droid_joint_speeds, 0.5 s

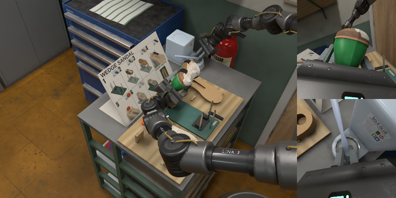R joints 70 39 -120 35 -13 35 -122, 682 -486 60, 43 34 -84, 81 -56 20, 17. L joints 63 13 -96 57 8 53 -144, 593 -82 256, -12 -99 5, -85 8 -53, 74. Torso joints 877. Base. Camera 251 726 1096, 36 -56 -74, -85 -53 0

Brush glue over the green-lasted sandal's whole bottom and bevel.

[0.09, 0.06, -0.01, 0.14, -0.05, -0.06, -0.01, 1.00, 0.11, -0.13, -0.18, -0.39, 0.17, 0.41, -0.37, 0.41, 0.000, 0.000, 0.000, 0.000]
